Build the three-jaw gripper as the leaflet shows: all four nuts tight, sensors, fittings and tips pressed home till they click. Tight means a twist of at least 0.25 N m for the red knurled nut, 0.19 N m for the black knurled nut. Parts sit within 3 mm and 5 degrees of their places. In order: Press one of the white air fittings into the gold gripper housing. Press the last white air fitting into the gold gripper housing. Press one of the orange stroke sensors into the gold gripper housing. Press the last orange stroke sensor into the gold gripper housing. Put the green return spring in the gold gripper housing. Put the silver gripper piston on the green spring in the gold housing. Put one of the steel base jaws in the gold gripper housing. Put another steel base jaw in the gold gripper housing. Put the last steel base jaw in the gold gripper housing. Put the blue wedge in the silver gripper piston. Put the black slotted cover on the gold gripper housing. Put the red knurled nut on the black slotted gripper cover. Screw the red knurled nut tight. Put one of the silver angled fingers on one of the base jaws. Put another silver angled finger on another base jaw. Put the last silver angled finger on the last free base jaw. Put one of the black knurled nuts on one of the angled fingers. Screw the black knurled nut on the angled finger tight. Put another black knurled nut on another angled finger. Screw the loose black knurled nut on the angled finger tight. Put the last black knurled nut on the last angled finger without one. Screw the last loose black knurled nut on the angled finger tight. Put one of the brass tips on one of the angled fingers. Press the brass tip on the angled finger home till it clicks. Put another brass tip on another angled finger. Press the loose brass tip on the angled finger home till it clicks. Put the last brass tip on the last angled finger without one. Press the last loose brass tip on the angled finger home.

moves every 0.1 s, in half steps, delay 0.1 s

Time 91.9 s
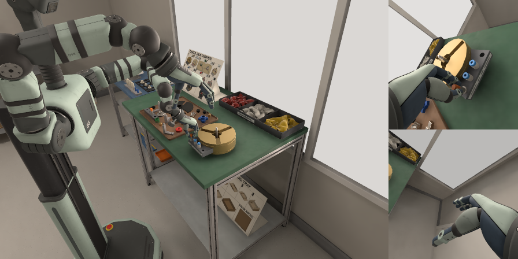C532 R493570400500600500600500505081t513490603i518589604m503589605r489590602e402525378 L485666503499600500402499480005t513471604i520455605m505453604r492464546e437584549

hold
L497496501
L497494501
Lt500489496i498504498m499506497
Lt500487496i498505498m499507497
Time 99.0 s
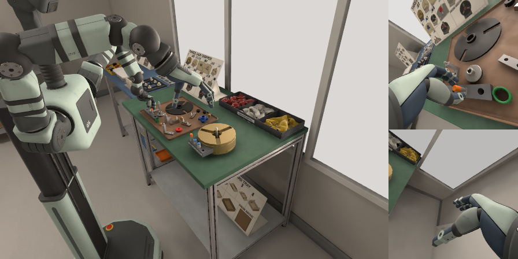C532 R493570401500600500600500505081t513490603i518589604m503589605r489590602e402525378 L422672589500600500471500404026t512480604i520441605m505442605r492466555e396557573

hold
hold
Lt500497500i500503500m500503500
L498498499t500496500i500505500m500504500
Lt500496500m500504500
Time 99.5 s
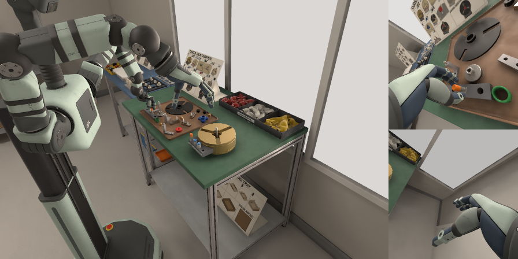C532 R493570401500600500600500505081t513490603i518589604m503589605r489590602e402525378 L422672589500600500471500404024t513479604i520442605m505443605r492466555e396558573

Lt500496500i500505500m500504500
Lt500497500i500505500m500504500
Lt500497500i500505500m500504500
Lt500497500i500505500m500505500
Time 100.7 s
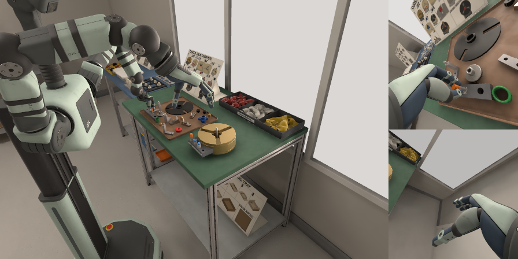C532 R493570401500600500600500505081t513490603i518589604m503589605r489590602e402525378 L422672589500600500471500404005t513471604i520454605m505453605r492466554e396558573

Lt501487496m499507497r500500498
L499494497r500500498
L499492497i499507497r500500498
L498490499
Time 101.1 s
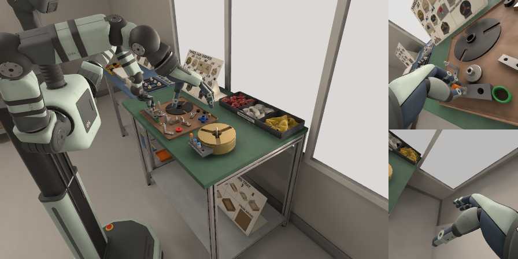C532 R493570401500600500600500505081t513490603i518589604m503589605r489590602e402525378 L422671589500600500471500404004t513470604i519454606m505453605r492466551e396557573

L496486499r500500498
L496480499e505480485
L499476497e511472479
L499472497r500499498e510470478
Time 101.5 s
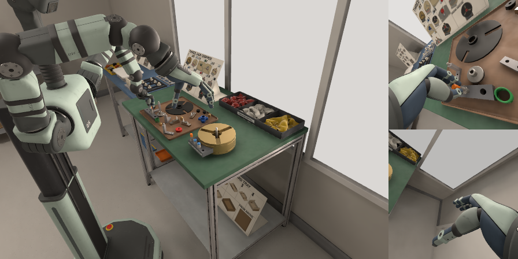C532 R493570401500600500600500505081t513490603i518589604m503589605r489590602e402525378 L422668589500600500471500404004t513470604i520455605m504453605r492466549e396554571

L499466496500502500500e511464472
L503458491500504500500e518456460
L515454475500508500500e518454451
L528450453500514500500r500499499e515456450
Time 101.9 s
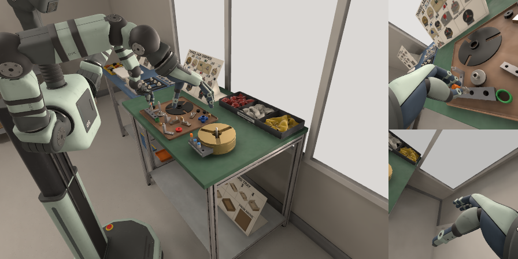C532 R493570401500600500600500505081t513490603i518589604m503589605r489590602e402524378 L423660588500600500469500405004t513470604i520455605m504453605r492465547e398546564

L543446434500520500500e514456446
L552446420500526500500e516456440
L558452410500530500500e522462434
L561466405500532500500e531472432
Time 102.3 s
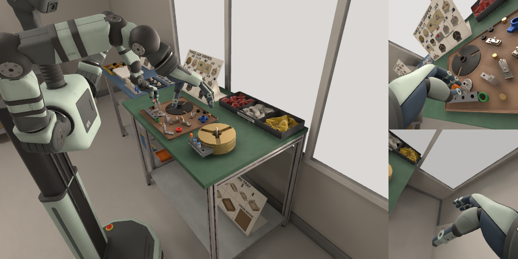C532 R493570400500600500600500505081t513490603i518589604m503589605r489590602e402525378 L435648571500600500451500413004t513470604i520455605m504453605r492464547e403534548

L565476401500532500500e539482433
L565484401500532500500e538488437
L565488401500532500500
L565488401500532500500
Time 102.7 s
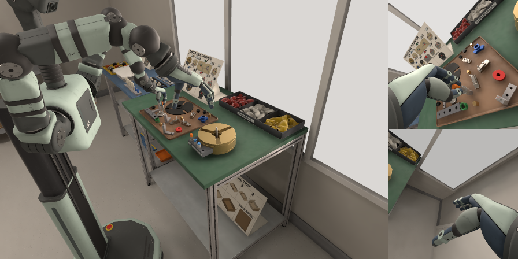C532 R493570400500600500600500505081t513490603i518589604m503589605r489590602e402525378 L448645552500600500434500425004t513470604i520455605m504453605r492464547e409531537

L565488401498534499500e525502456
L565490401498534499500e524506466
L565492401500532500500e527508458
L565494401500532500500e528512454
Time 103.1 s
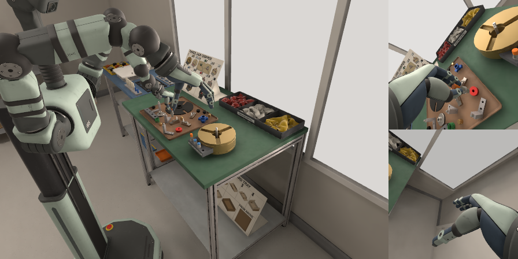C532 R493570400500600500600500505081t513490603i518589604m503589605r489590602e402525378 L463642531500600500417500444004t513470604i520455605m504453605r492464547e415531526

L565498399498534499500e527514456
L567500400498534499500e528518459
L566500402500532500500t500488496m500508496e532524460
L565504401500532500500e534528461
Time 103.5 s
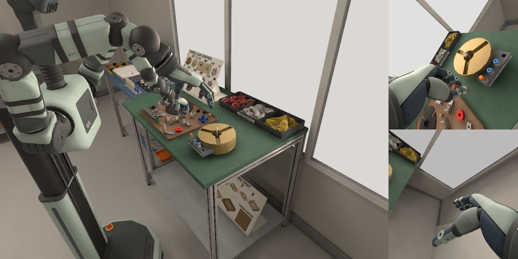C532 R493570400500600500600500505081t513490603i518589604m503589605r489590602e402525378 L479642509499600500406499466004t513470604i520455605m504453605r492464547e421534515

L562512403498532499500
L561520406498532499500
L554530419498528499500
L542542436498522499500
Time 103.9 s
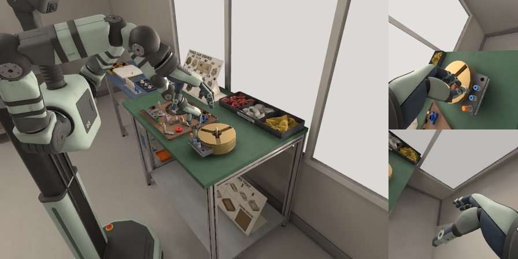C532 R493570400500600500600500505081t513490603i518589604m503589605r489590602e402525378 L493646488499600501401499489004t513470604i520455605m504453605r492464547e429541507

L526550460499514497500
L510552482
L501544496501502498500
L497530501
